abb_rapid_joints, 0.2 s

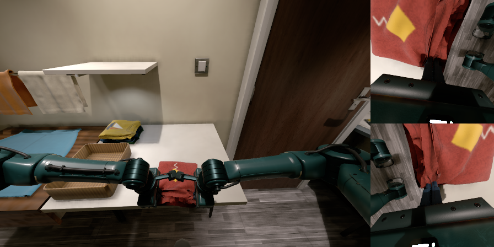R joints 77 33 -99 121 -123 73 2, 381 -50 21, 24 16 -96, 97 1 25, 3. L joints 81 40 -104 124 58 -70 0, 386 98 23, 26 -13 -96, -97 0 -26, 4. Torso joints 337. Base. Head -1 31. Camera 118 -2 508, 85 -2 -52, -2 -100 0
T_ROB_R: MoveAbsJ [76.9,32.7,-99.2,120.8,-122.5,73.1,1.6], vmax, fine, tool0;
T_ROB_R: g_MoveTo 2.8;
T_ROB_L: MoveAbsJ [81.3,40.3,-103.6,124.0,58.2,-70.2,-0.5], vmax, fine, tool0;
T_ROB_L: g_MoveTo 3.8;
Set_torso [337.2];
Set_base [0.0,0.0,0.0];
Set_head [-1.2,31.4];

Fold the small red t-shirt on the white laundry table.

T_ROB_R: MoveAbsJ [76.3,32.8,-99.7,122.5,-123.3,74.0,3.2], vmax, fine, tool0;
T_ROB_R: g_MoveTo 1.4;
T_ROB_L: MoveAbsJ [80.5,40.4,-104.1,125.7,57.4,-70.9,1.2], vmax, fine, tool0;
T_ROB_L: g_MoveTo 1.7;
